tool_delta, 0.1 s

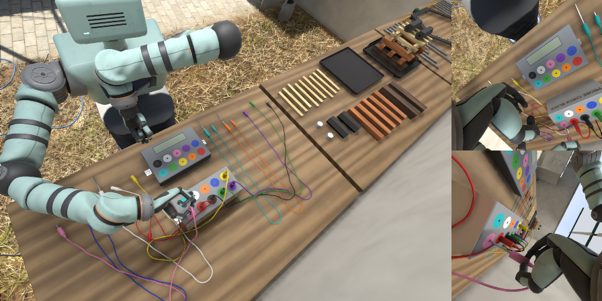R -9 597 121, 83 42 -36, 40 -1 92, 2, tips 15 29 90, 15 49 91, 6 38 53. L -146 546 299, 62 40 -68, 46 -88 -10, 10, tips 14 -23 91, 15 -56 92, 5 -36 62. Base. Camera 1584, 12 88 46, 99 -14 0

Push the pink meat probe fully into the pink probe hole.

R506500503500500500499t504523484i506478484m500500500 L500500500500500500501t500500500i500501500m500500500 B500500500
